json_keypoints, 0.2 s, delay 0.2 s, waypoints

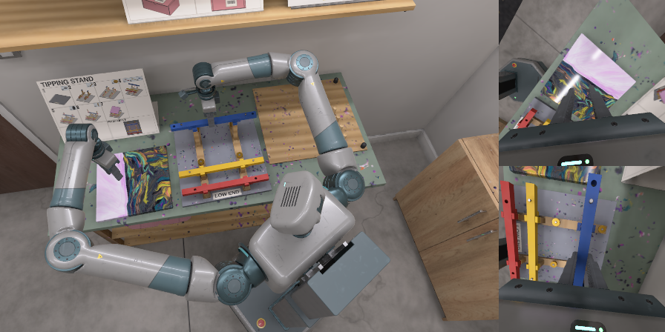R 634 -87 174, -1 1 -100, 89 -46 -1, 23. L 659 337 184, 0 0 -100, 94 34 0, 36. Base. Camera -43 283 1228, 35 -30 -89, -63 -77 1
{"right": {"points": [634.6, -87.8, 293.9, 614.8, -77.2, 174.1, 653.1, -97.1, 173.7]}, "left": {"points": [659.2, 336.8, 303.7, 685.5, 346.3, 183.7, 632.4, 327.4, 183.8]}, "base": [0.0, 0.0, 0.000]}

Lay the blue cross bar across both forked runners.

{"right": {"points": [633.7, -87.7, 292.9, 624.2, -82.5, 173.0, 642.2, -91.8, 172.9]}, "left": {"points": [659.6, 336.4, 303.6, 685.8, 345.7, 183.5, 632.6, 327.0, 183.7]}, "base": [0.2, 0.3, 0.000]}
